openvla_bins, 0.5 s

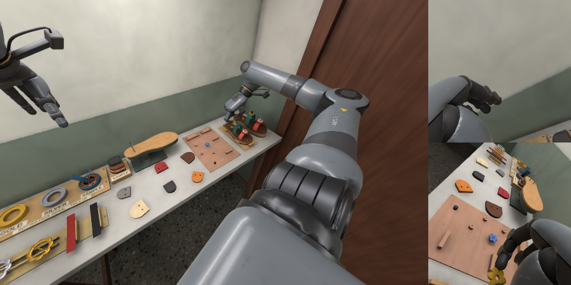R 93 -102 725, 0 72 70, -92 28 -28, 8, tips 17 29 108, 25 60 109, 6 45 64, -13 42 57. L -393 -72 362, 0 72 69, 77 44 -46, 96, tips 17 13 122, 29 -106 123, 6 -107 125, -18 -107 121. Camera 538, 0 -72 -69

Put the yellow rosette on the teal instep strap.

148 119 140 128 127 126 0 128 128 128 128 128 128 128 128 128 128 128 128 128 128 128 128 128 128 255 128 128 128 128 128 128 128 128 128 128 128 128
